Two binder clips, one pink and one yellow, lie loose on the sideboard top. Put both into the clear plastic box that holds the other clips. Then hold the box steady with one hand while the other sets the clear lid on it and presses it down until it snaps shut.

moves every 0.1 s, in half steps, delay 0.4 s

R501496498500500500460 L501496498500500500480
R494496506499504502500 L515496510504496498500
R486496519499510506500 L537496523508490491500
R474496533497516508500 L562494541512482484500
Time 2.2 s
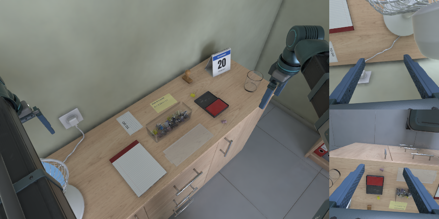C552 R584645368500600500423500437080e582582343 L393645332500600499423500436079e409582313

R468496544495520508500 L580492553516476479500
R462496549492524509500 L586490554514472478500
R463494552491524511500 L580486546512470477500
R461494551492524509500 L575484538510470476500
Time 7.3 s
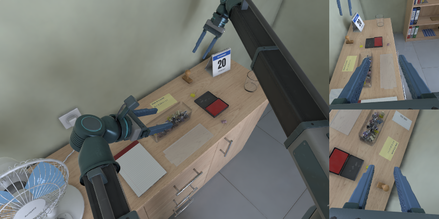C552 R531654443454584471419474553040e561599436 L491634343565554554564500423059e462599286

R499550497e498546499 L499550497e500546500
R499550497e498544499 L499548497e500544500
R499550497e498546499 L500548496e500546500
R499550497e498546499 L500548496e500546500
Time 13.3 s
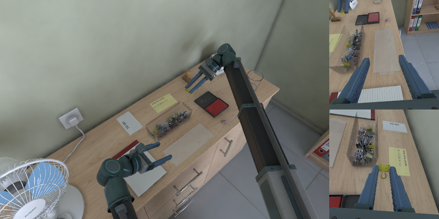C552 R520692425429559462447491584022e565654425 L491687343566552555564500423059e462654286

R476498456501540498500
R476498456503540499500
R474502458502538497500
R474512458501536491500
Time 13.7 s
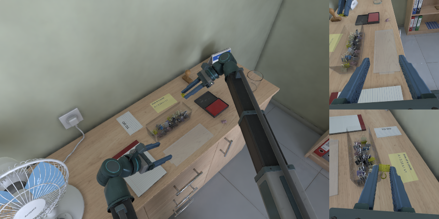C552 R514691416422557474469501595022e564654409 L491687343566552555564500423059e462654286

R477522462500534486500
R478532463499532478500
R481536467499528476500
R485534472496524476500
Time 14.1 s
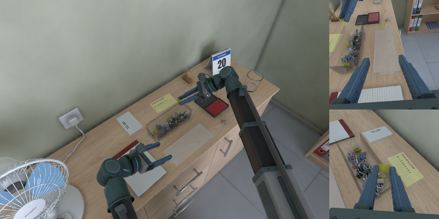C552 R508692407419559498497500600022e562654386 L491687343566552555564500423059e462654286

R488528478495520478500
R490524482496516481500
R494514487497510486500
R498504492
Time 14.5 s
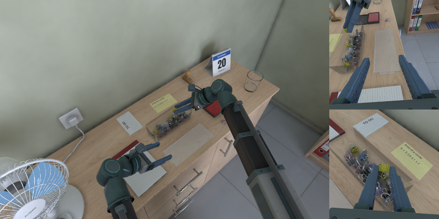C552 R504699400430571514519500598022e553654368 L491687343566552555564500423059e462654286

hold
hold
R501496498500500500518
hold
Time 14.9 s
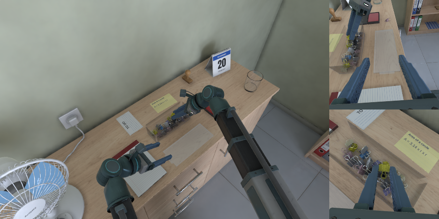C552 R502704397441578518529500596022e545654361 L491687343566552555564500423059e462654286

hold
hold
hold
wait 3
R504490498502500504500
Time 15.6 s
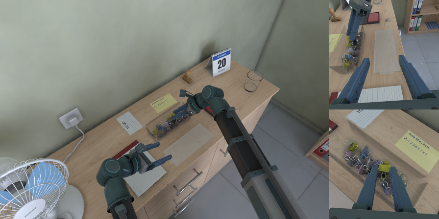C552 R502704397441579518529500596032e545654361 L491687343566552555564500423059e462654286

R514478497504504512500
R527466495506508520500
R539454494509512527500
R558452494510518525500
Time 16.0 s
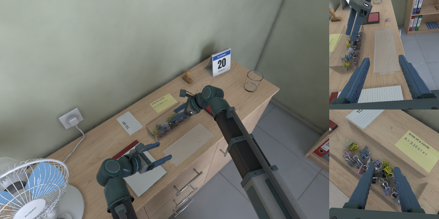C552 R502704397441578518529500596040e545654361 L491687343566552555564500423059e462654286

R578460492509526520500
R591474491507530511500
R599486489504532505500
R605494490501534503500
